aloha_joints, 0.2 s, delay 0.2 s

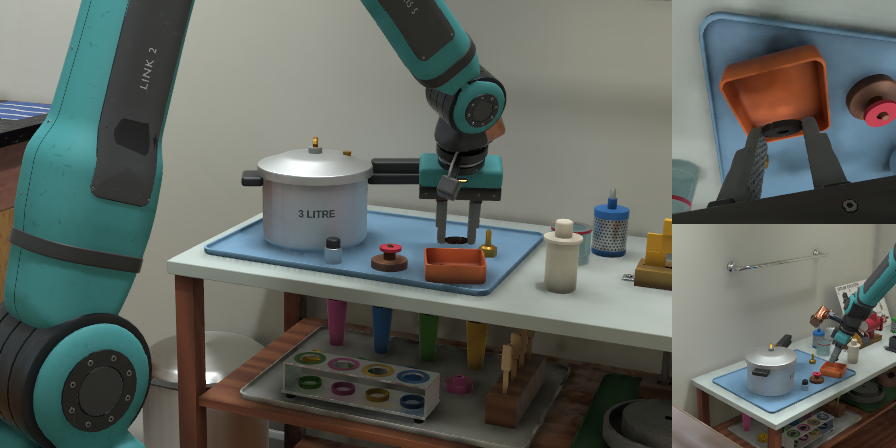R joints 35 13 122 26 32 -63, 633 -336 66, 35 5 -94, -13 99 0, 31. Camera -851 -454 488, 95 19 -27, 20 -98 1
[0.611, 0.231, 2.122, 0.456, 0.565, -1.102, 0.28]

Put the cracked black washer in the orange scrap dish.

[0.608, 0.241, 2.124, 0.448, 0.554, -1.096, 0.24]
